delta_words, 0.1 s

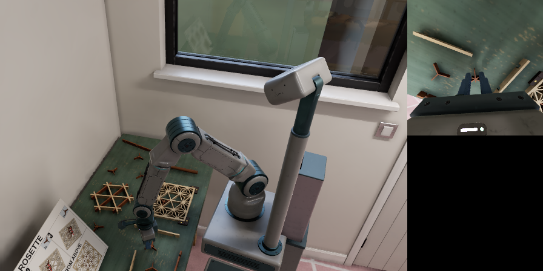R -175 1179 840, 1 100 0, -38 0 93, 19. Base. Camera 2064, 3 59 80, 100 -5 0

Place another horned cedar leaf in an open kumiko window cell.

R down 12 tipaway 0 B500500500
